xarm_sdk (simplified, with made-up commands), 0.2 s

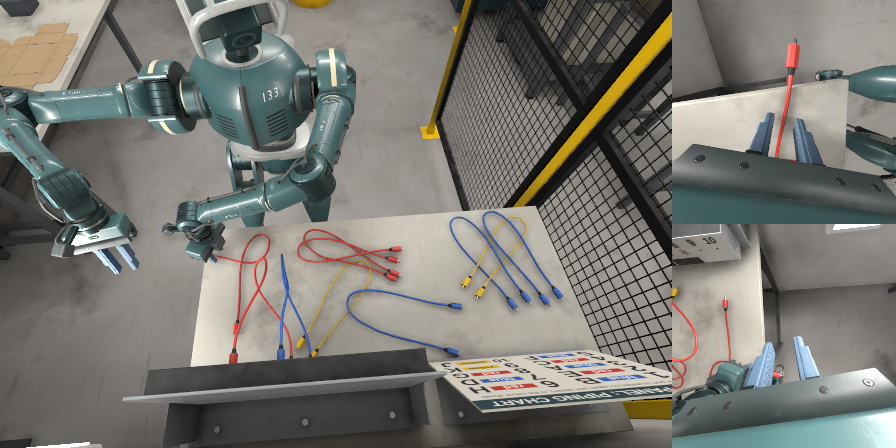R 475 -280 213, 34 6 -94, 17 -98 0, 28. L 372 -152 28, -2 -7 -100, -93 36 0, 28. Base. Camera 793 185 887, -49 1 -87, 7 100 -2
right.set_servo_cartesian([475.2, -279.9, 212.5, -179.8, -20.0, 10.0])
right.set_gripper_position(215)
left.set_servo_cartesian([372.2, -152.2, 28.0, -179.7, -4.2, -111.1])
left.set_gripper_position(215)
base.move(0.0, 0.0, 0.0)

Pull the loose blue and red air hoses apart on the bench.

left.set_servo_cartesian([371.3, -152.6, 14.0, -179.7, -4.3, -111.1])
